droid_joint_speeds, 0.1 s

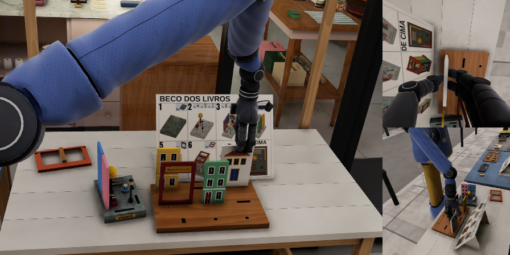R joints -32 123 -16 88 -39 29 -70, 582 -877 182, 0 0 -100, -100 6 0, 2, tips 0 -14 176, 15 10 178, -15 11 178. Torso joints 771. Base. Camera -678 -368 993, 84 -23 -49, -21 -97 8

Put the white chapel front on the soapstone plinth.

[0.08, 0.04, -0.04, 0.01, -0.03, 0.05, -0.01, 1.00, 0.000, 0.000, 0.000, 0.000, 0.000, 0.000, 0.000, 0.000, 0.000, 0.000, 0.000, 0.000, 0.00]
